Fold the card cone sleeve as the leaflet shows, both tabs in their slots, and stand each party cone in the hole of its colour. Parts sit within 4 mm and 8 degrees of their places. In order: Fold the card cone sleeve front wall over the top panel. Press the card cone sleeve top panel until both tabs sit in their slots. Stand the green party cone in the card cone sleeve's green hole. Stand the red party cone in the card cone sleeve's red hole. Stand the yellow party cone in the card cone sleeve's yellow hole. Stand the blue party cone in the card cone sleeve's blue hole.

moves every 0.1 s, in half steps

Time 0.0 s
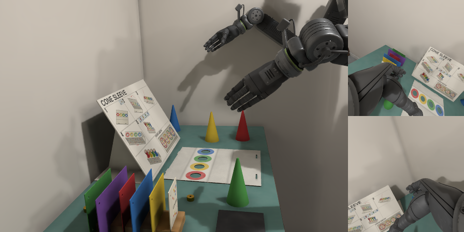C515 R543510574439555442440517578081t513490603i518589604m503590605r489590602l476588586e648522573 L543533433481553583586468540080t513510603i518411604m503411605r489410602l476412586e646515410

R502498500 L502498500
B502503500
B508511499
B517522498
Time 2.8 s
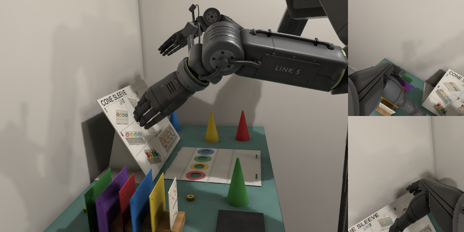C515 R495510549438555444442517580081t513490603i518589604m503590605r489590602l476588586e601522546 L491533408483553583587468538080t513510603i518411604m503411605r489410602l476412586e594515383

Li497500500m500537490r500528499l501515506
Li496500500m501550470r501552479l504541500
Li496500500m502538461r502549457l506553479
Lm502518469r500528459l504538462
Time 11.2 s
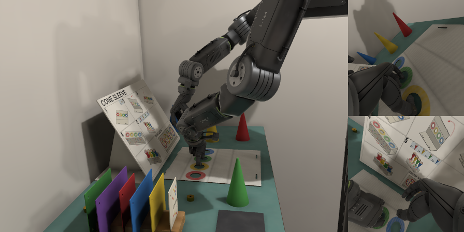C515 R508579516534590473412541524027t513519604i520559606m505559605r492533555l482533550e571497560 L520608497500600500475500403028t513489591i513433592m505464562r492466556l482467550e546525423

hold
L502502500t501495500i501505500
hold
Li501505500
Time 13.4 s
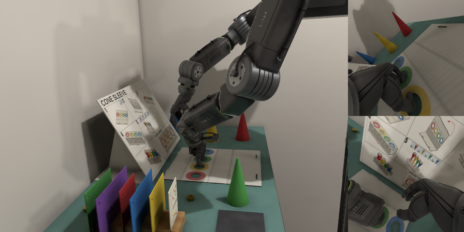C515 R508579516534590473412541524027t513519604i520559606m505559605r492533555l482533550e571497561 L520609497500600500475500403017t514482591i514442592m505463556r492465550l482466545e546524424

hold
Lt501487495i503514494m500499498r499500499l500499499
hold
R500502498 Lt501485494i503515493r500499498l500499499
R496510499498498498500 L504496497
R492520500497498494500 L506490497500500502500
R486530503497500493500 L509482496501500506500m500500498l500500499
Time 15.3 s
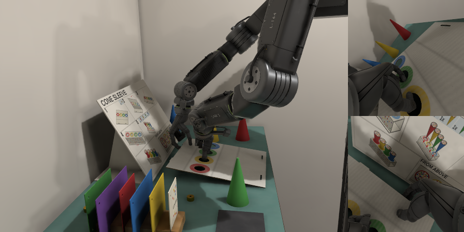C515 R508597515543585471416550522026t513520604i520558606m505559605r492533555l482533550e566504544 L524602496487599503475500403017t514482591i516442592m505462552r492464547l482465543e552526413

R508498499i500494500m500495500
Rt500504500i500499500m500495500
Rt500504500m500495500
R504498499t500504500m500495500 Lt502485494
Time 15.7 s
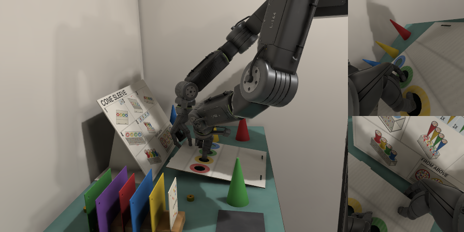C515 R508597515543585470416550522015t513526604i520555606m505552605r492533555l482533550e566504545 L524602496487599503475500403017t514482591i516442592m505462552r492464547l482465543e552526413

Rt500504500i500499499m500495500
Rt500504500m500495500
Rt500504500m500494500
Rt500504499i500497500m500498499 Lt501492498i500508497
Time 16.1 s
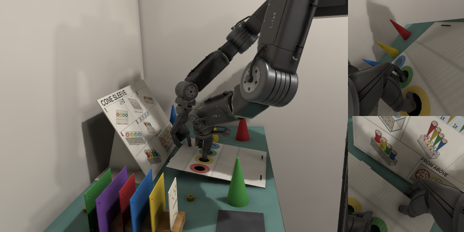C515 R509597515543585470416550522010t513529605i520555605m505547606r492533555l482533550e567504545 L524602496487599503475500403017t514482591i516442592m505462552r492464547l482465543e552526413

Rt501512495i499493498m500494496r500501498l500501498 L500498500t499500500i500501500
Rt502520491i498489497m499490494r500500497l501500498 L500496500t500501500i500499500
Rt502522490i498488496m499489494l501500498 Lt500502500i500498500
Rm499489494r500500498l501500498 L502492500500502498500t500503500i500495500m500500501r500500501l500500501
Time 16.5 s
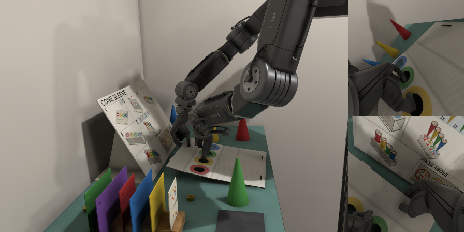C515 R509597515544585470416550522003t513533603i519551604m505546605r492534553l483533548e566504545 L524602496487599503475500403018t514483591i516441592m505462552r492464547l482465543e552526413

Rt502518492r500500498l500500498 L502486498499508496500t498506500i498492500m500501505l500502502
Rm499488493r500500498l500500498 L504484497500510500500t501493499i499506499m500501510r500502508l501502507
Rr500500498l500500498 L506486497504506511500t501487499i499511499
L507490497506502521500t502488499i501512499
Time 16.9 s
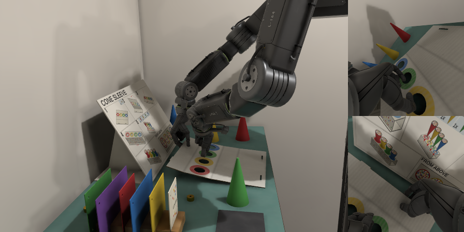C515 R508597515544585470417551522001t513534603i519550604m501545605r492533551l482533546e566504545 L524599496486599504471500404014t514480591i515443592m505464561r492466553l482467549e551526412

Rt502517492r500500498l500501498 L507492497509500529500t501492499i500505500
L510496498509500529500t500504500i500501500
L510502498509500529500t500502499i501504498m500500498r500500499l500500499
Rr500501499l500501499 L510508498508500529500t500504500i500502500m499500500r499500500l500501500
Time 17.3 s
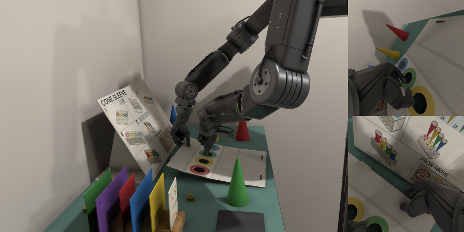C515 R509597515544585470417551522001t512534603i519550604m501545605r492533549l482534544e566504545 L525599496469595510471501404008t514476590i515448591m505463562r492466555l482467550e556526408

L510514498508500531500t500498500m500500501
R502500500503500504500 L508516499507500525500t500496500m500500501r500500501
R504502499503502506500 L506518497
R506504497504502509500t501517493m503488493r500501499 L502520498t500496498i501505498m500500499r500500499l500499499
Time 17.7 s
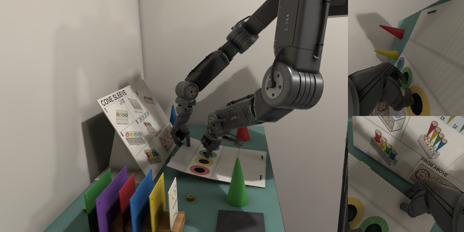C515 R509597515543586471416549523001t512534603i519550604m501545605r492534548l482535543e567504545 L525601496455588514471500404004t515473590i515449592m505463562r492466556l482468550e562527408

R507506497502504512500 L502524500t500499500i500499500m500500501r500500499l500499500
R507506497503504514500 L500524500t500498499i500502499m500500499
R507506497503504514500t499517493m497489494r499501499 L502526500t500500501i499498501m500500501r500500501
R509506494503502514500 L502526500i500499501
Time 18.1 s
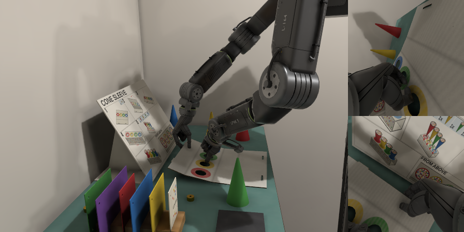C515 R509599515536589471414543525001t513534603i519550604m507546605r492535547l482535543e569505547 L525606496455588514471500404001t515471590i515451590m505464562r492466555l482467550e561527410

R507504495502502512500 L504526497
R509500496505502513500t500515493m500487492l500500499 L502522498i499497502
R513494495505502517500 Lt500501502i499496503
R517486495506502521500 Li499497503
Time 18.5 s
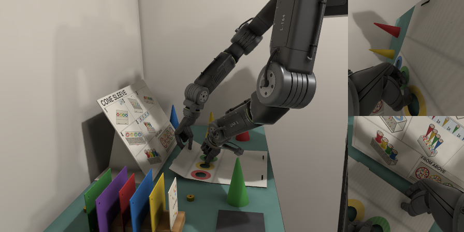C515 R510600514528592474411535527000t512537602i519551604m503547606r491536547l481535543e572506550 L525607496455588515471501404001t514471588i516451589m505464563r492466556l482467550e560527411

R523482494504500524500t501512495m501485491 L501516496t501499501i500500502m500500499r500500499l500500499
R525482491504500524500t501511495i499490497m501485490 L501516496t501496499i500503500m500500497r500500497l500500498
R524484489504500522500 Lt502494499i501504500l501500498
R517488491503500516500t501510495i499491497e525506516 L501508496t501496500i500503501r500500499
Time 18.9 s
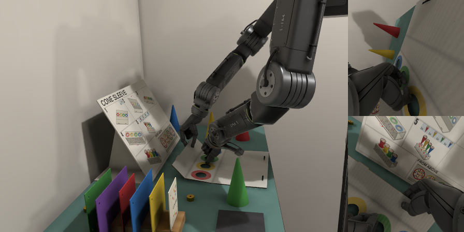C515 R514597514515596477407521529000t512538602i519550604m505547605r491536547l481535542e579508555 L526608496455588515470501404000t514469587i516453587m505464560r492466553l482467549e559527411

R505494495502500510500e509502506 L503494493498500502500t501502502i499497503m500500501r500500501l501500500
R496498499 L518484488501500506500t500508504i498492505m500500502r500500502l500500501
R490500502 L542478484505500515500t500510503i498489504
R490500502i499493497m499486492 L563480478506500523500t500508502i499491503l500500501
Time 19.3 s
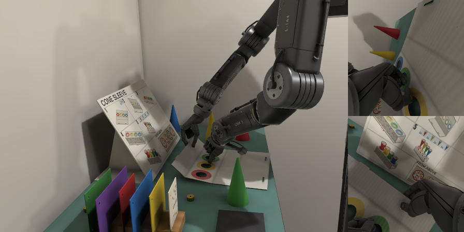C515 R513597513511597477406518529000t512536602i519550604m505546605r491536547l481535542e580508556 L529606495453587515470501405005t514473590i515448591m505464562r492466555l482467549e565528408

L573490476508500529500i499496501m500500501
R500498500 L563506480508498529500t500501500i500499500
L548520485506498523500
L529524492505500515500
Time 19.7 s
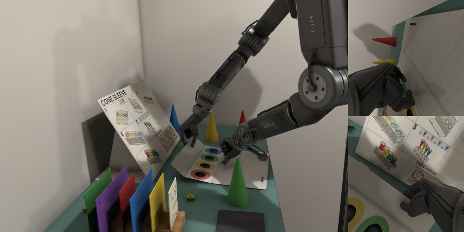C515 R513597513511597477406518529000t513536602i519550604m507546605r491536547l481535542e579508555 L540605491439577519471500404010t514477590i514444592m505464562r492466555l482467550e582527406

L513524495
L506518497501500504500
L504514497
Li500500501
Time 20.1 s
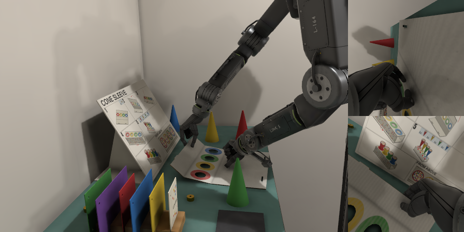C515 R513597514511597477406518529000t513536602i519550604m507546605r491536547l481535542e579508555 L541608491436574520471501404010t513476590i514444590m505464562r492466555l482467550e584527408

Lt502501501
Li500500502
hold
Lt503501502
Rt500512495m497486490
R506494497501502504500 Lt503501502i500499503
R515486495502504512500
